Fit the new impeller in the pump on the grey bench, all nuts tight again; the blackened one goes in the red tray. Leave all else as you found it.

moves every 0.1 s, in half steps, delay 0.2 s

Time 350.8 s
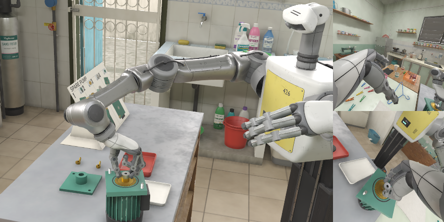C522 R479662515501600499592500540022t515531635i527569636m507569636r489547560e505599569 L555583431433562540569532564104t509510633i525388635m507387635r489387631e636639409

R504496504502392502500i499503500
R504496504502394502500t500501500i499500500m500501500r500499506
R502496504502394502500m500499500r500499506
R502496504500392502500r500499505e510426502
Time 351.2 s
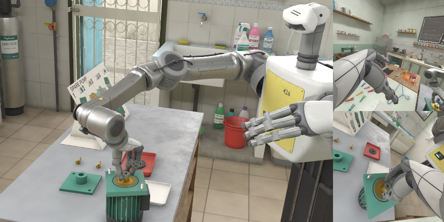C522 R479662515500600499537500593029t515528634i526573636m507574635r489545566e510589562 L555583431433562541569532564104t509510633i525388635m507387635r489387631e636639409

R502496504500392500500r500499503
R502496504500394500500
R502496504500394502500m500500501
R502496502500394502500r500500501
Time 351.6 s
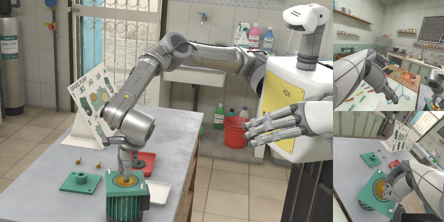C522 R479662515501600500460500592027t515529634i526572635m507573635r489544571e511574566 L555583431433562541569532564104t509510633i525388635m507387635r489387631e636639409

R502496502500394500500
R502496502500394500500
R504496502498418500500
R504498504498460500500
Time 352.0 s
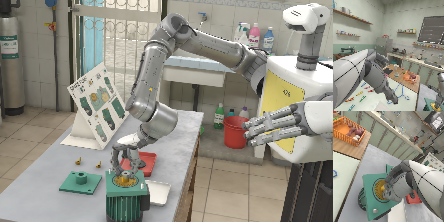C522 R479662515500600501407500537027t515529634i526572635m507573636r489544572e509563577 L555583431433562541569532564104t509510633i525388635m507387635r489387631e636639409

R502498502498490500500
R500498500
hold
Rt500503500i500497500m500496500
